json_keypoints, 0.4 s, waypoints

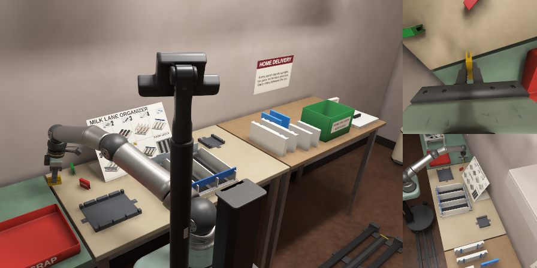R 736 262 57, 6 19 -98, -96 26 -1, 12. Base. Camera -597 528 917, 69 -57 -45, -61 -79 5
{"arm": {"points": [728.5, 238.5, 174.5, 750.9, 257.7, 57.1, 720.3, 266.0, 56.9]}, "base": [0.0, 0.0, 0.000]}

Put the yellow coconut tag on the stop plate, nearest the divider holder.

{"arm": {"points": [716.6, 181.6, 241.1, 732.5, 205.0, 124.1, 713.0, 209.5, 124.0]}, "base": [0.0, -0.1, 0.000]}
